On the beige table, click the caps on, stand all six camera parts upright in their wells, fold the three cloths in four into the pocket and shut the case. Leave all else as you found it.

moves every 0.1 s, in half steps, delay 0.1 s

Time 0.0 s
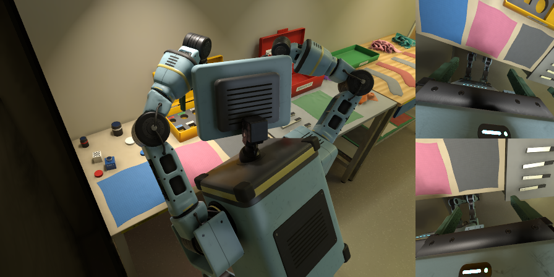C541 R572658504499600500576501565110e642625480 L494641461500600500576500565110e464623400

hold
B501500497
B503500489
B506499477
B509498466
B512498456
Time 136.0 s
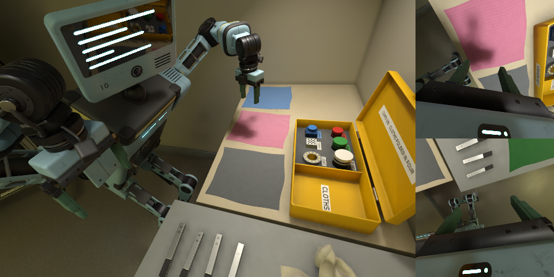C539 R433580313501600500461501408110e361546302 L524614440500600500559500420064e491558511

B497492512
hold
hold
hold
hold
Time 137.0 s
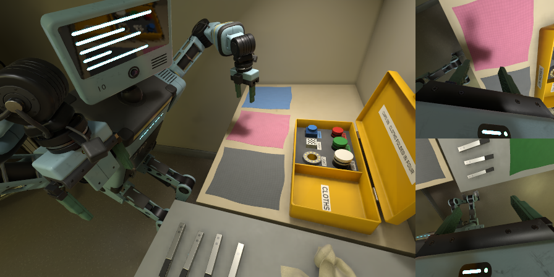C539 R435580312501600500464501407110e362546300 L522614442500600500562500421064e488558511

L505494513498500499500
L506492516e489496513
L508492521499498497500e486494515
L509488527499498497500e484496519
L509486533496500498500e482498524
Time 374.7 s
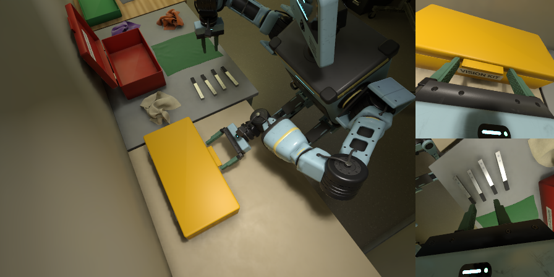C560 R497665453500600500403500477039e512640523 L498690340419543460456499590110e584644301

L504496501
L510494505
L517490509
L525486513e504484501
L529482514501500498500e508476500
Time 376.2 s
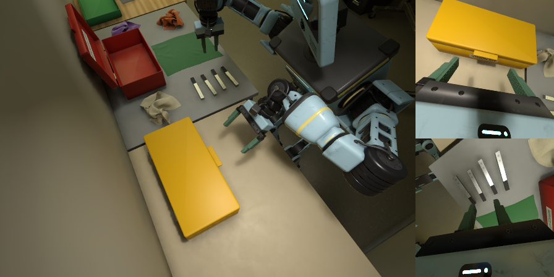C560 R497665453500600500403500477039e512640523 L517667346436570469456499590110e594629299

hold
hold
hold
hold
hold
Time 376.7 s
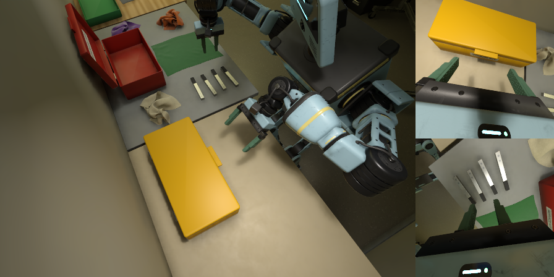C560 R497665453500600500403500477039e512640523 L517667346437571469455500589110e594629299

hold
hold
hold
hold
hold
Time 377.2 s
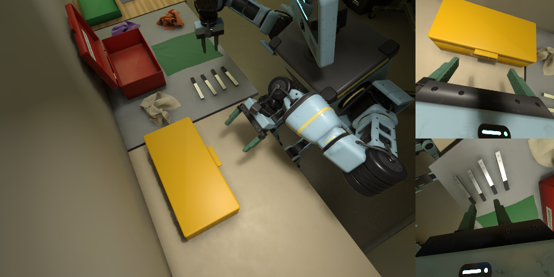C560 R497665453500600500403500477039e512640523 L517667346437571469455500589110e594629299

done
